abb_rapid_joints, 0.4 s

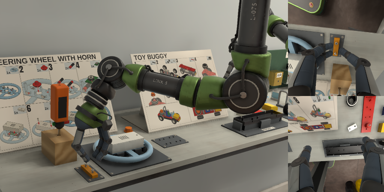R joints 0 24 84 43 -108 83, 618 -139 193, 14 5 -99, 30 -95 0, 126, tips 0 -75 146, 12 74 147, -12 74 147. L joints 51 -10 105 -32 -74 -121, 262 524 58, 1 -5 -100, -30 95 -5, 15, tips 0 17 146, 12 -15 147, -12 -15 147. Torso joints 735. Base. Camera -691 721 524, 90 -32 -28, -31 -95 7
T_ROB_R: MoveAbsJ [-0.4,24.3,83.6,43.0,-108.1,83.5], vmax, fine, tool0;
T_ROB_R: g_MoveTo 126.1;
T_ROB_R: Set_thumb [0.0,-74.8,145.6];
T_ROB_R: Set_index [11.5,73.6,146.7];
T_ROB_R: Set_middle [-11.5,73.6,146.7];
T_ROB_L: MoveAbsJ [51.1,-10.1,104.6,-31.5,-74.4,-120.5], vmax, fine, tool0;
T_ROB_L: g_MoveTo 14.7;
T_ROB_L: Set_thumb [0.0,16.5,145.6];
T_ROB_L: Set_index [11.5,-15.5,146.7];
T_ROB_L: Set_middle [-11.5,-15.1,146.9];
Set_torso [734.6];
Set_base [0.0,0.0,0.0];

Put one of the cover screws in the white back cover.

T_ROB_L: MoveAbsJ [51.2,-9.8,100.5,-31.5,-71.1,-119.1], vmax, fine, tool0;
T_ROB_L: g_MoveTo 15.2;
T_ROB_L: Set_thumb [0.0,16.2,145.4];
T_ROB_L: Set_index [11.5,-15.9,147.0];
T_ROB_L: Set_middle [-11.5,-15.2,146.9];
